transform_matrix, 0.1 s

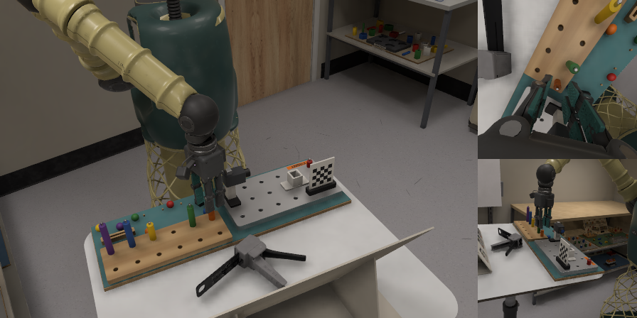R 719 5 95, -1 0 -100, -88 -47 1, 30. Camera 1524 -30 785, -80 11 -59, 18 98 -6
matrix: 0.468 -0.884 -0.008 0.719 -0.884 -0.468 0.004 0.005 -0.007 0.005 -1.000 0.095; gripper: 0.030

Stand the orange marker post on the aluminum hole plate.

matrix: 0.469 -0.883 -0.007 0.718 -0.883 -0.469 0.004 0.006 -0.007 0.005 -1.000 0.095
